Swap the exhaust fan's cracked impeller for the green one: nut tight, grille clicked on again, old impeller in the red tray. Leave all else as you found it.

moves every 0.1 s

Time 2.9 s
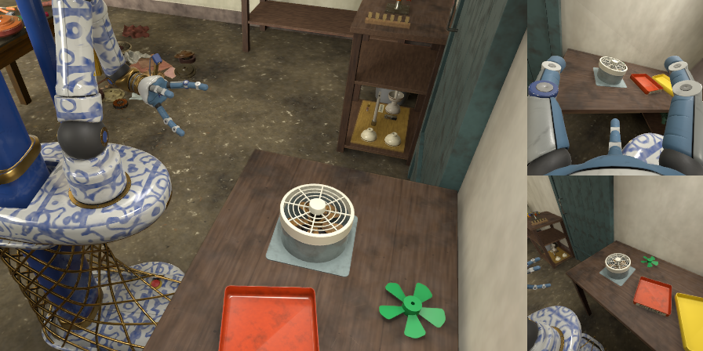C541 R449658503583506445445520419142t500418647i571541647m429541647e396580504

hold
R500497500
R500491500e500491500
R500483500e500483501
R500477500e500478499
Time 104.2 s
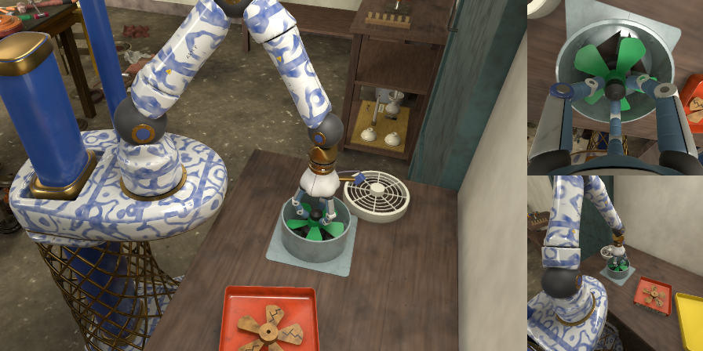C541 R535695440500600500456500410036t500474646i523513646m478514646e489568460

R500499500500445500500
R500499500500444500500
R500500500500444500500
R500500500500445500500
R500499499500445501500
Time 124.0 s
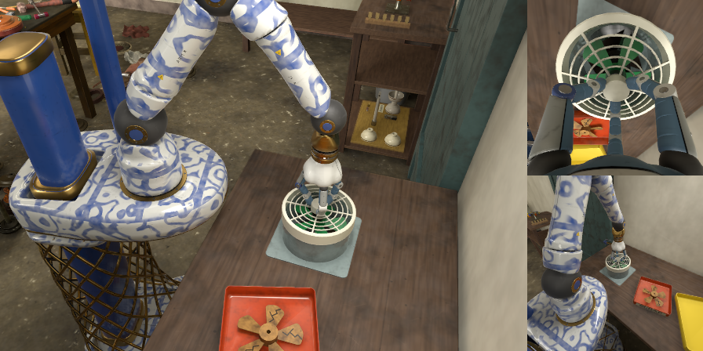C541 R535687440500600500587500450031t500478645i521513646m480512645e483563448

R500500500500500500500
R500499500
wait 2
Rt500516493i479487489m519489490
R500500500t500501500i499500500m501500500
Rt500499500i501500500m499500500
R500498500t500499500i501500500m499500500
R500494500t500498499i501500499m499500499
R500488500t500498499i501501499m499501499
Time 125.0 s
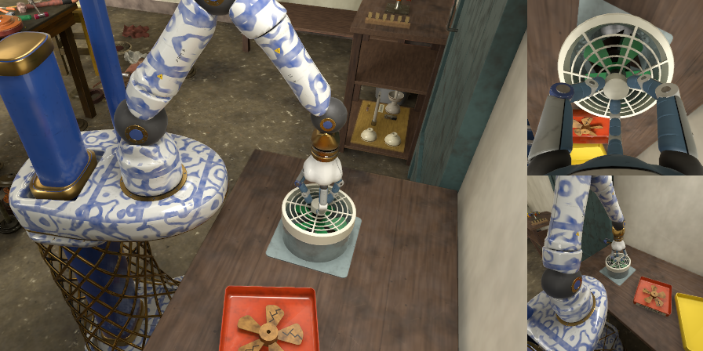C541 R535685440500600500586500450037t500474646i524514646m478513646e483562448

R500479500500500496500t500491500i507504500m492505500
R499472500499500491500t500486501i512507500m487507501
R498469500498500486500t500482501i515508500m484509501
R498468500498500483500t500481501i516509501m483509501
R498469500498500482500i512506500m488507500
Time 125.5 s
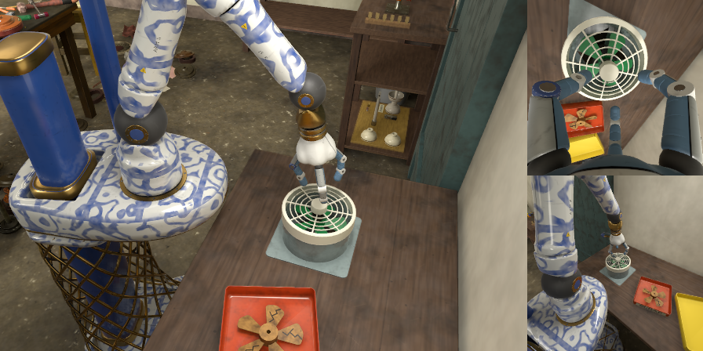C541 R535670440522597498584479450079t500452647i541524647m459523647e466554449

R498469501498500482500i507504500
R498470501499499481500t500497500m497502500
R499471500499499482500
R499477500499500486500
R499484501499500491500
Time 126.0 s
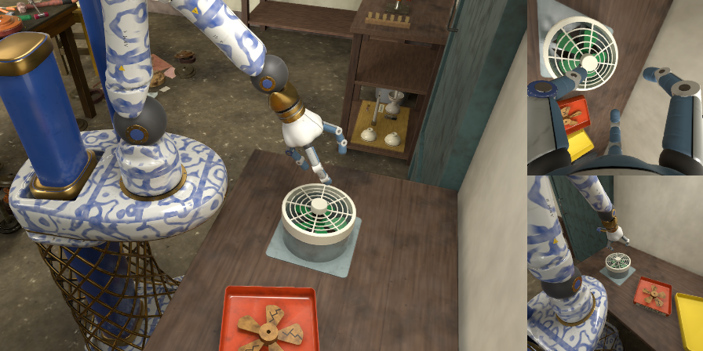C541 R535656440551586496574454451089t500447647i546526647m454526647e444549448

R500493501499500495500
R500498500
hold
hold
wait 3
R500501499
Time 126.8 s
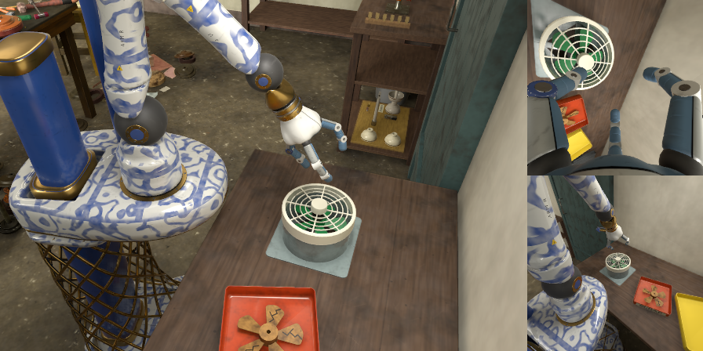C541 R535654440553585495573452451089t500447647i546526647m454526647e441549448

hold
hold
hold
hold
hold
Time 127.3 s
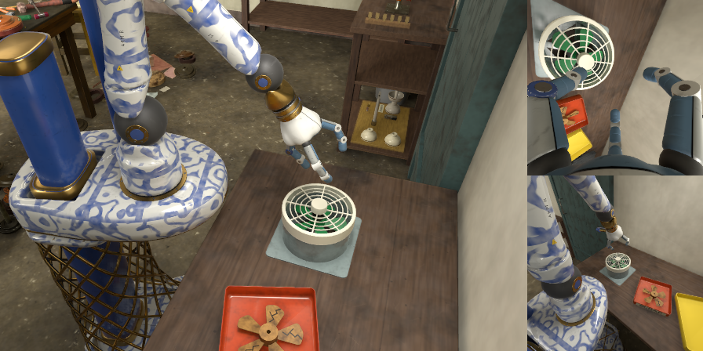C541 R535655440553585495573452451089t500447647i546526647m454526647e441549448

hold
hold
hold
